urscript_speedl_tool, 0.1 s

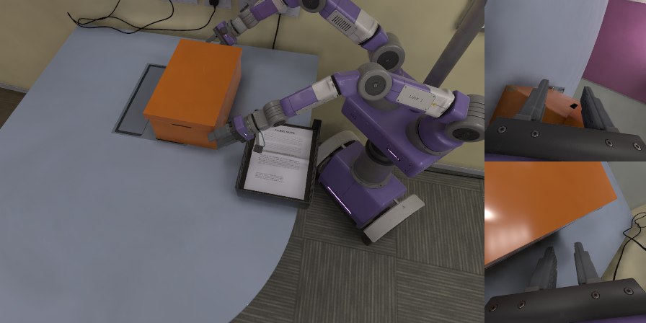R -161 926 1111, -80 60 -9, -56 -68 47, 30. L -106 906 621, -90 41 -18, -38 -91 -16, 52. Camera 1769, -1 86 51, 100 2 0

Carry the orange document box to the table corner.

speedl(in_tool([0.001, 0.057, 0.109, 0.00, 0.00, 0.00]), a=5) # right
rq_move(174) # right
speedl(in_tool([-0.001, 0.002, 0.100, 0.00, 0.00, 0.00]), a=5) # left
rq_move(115) # left
